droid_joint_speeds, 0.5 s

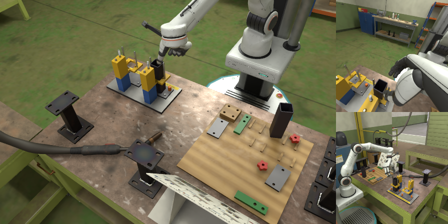R joints 13 25 87 -74 123 131, 506 -270 247, 5 -42 -91, -99 -11 0, 57, tips 22 28 176, 33 105 178, 9 109 178, -14 58 85, -31 57 77. Torso joints 341. Base. Camera 1274 324 981, -52 -40 -76, -57 82 -5

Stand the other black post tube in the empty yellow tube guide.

[-0.46, -0.47, 0.48, 0.01, -0.18, -0.07, 0.53, 0.000, 0.000, 0.000, 0.000, 0.000, 0.000, 0.000, -0.003, 0.000, 0.000, 0.000, 0.008, 0.002, -0.002, 0.012, 0.000, 0.000, 0.000, 0.000]
